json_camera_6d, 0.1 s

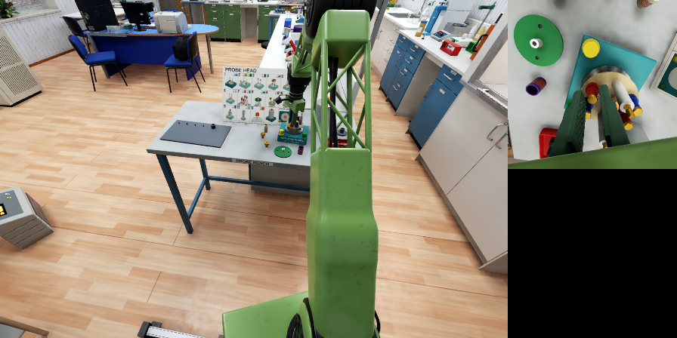R 192 -228 1084, 0 73 69, -33 -65 69, 20. Base. Camera 679, 0 -73 -69
{"arm": {"position": [0.192, -0.228, 1.084], "rotation": [-0.945, 0.225, -0.237, -0.327, -0.650, 0.686], "gripper": 0.020}, "base": [0.000, 0.000, 0.000]}

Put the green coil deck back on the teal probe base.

{"arm": {"position": [0.192, -0.234, 1.078], "rotation": [-0.945, 0.224, -0.237, -0.327, -0.650, 0.686], "gripper": 0.027}, "base": [0.000, 0.000, 0.000]}
